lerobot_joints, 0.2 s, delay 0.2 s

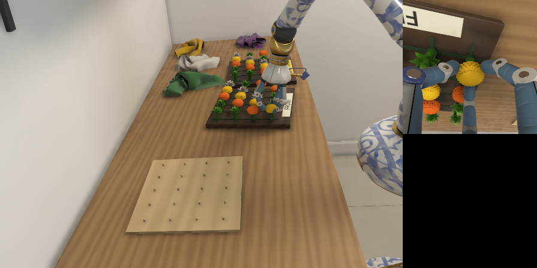R joints 22 33 -23 110 36 37 -134, 438 -283 66, 19 2 -98, 43 90 10, 32, tips 0 -23 146, 21 13 146, -22 12 146. Torso joints 512. Base. Camera 469 1045 663, 14 -88 -45, -99 -10 -11
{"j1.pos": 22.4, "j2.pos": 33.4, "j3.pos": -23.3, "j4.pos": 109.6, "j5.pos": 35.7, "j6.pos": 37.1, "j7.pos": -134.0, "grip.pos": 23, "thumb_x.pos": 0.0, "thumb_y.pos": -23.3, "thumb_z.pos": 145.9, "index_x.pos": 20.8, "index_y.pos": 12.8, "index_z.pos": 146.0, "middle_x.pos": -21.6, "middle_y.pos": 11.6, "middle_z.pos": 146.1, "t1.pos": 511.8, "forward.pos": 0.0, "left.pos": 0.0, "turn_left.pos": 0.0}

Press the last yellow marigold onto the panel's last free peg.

{"j1.pos": 22.3, "j2.pos": 35.6, "j3.pos": -23.5, "j4.pos": 109.6, "j5.pos": 38.6, "j6.pos": 35.9, "j7.pos": -136.5, "grip.pos": 11, "thumb_x.pos": 0.0, "thumb_y.pos": -5.2, "thumb_z.pos": 137.8, "index_x.pos": -1.4, "index_y.pos": -0.4, "index_z.pos": 133.8, "middle_x.pos": 2.4, "middle_y.pos": -1.5, "middle_z.pos": 133.1, "t1.pos": 511.0, "forward.pos": 0.1, "left.pos": 0.2, "turn_left.pos": 0.0}
